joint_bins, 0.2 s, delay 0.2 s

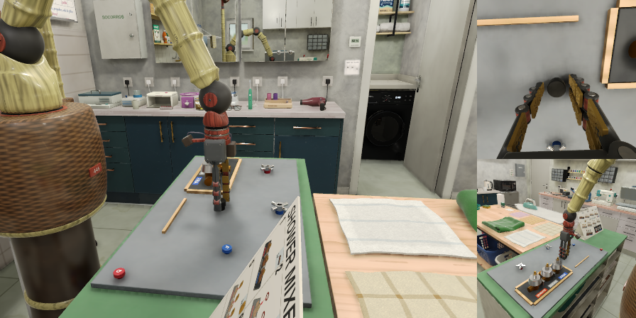R joints 6 36 36 82 -1 26 -7, 608 -66 922, 0 -1 -100, -1 100 -1, 47. Torso joints 411. Base. Camera 778 -817 1307, -14 93 -33, 99 14 -2

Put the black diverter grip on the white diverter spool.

128 128 128 128 128 128 128 43 128 128 128 128
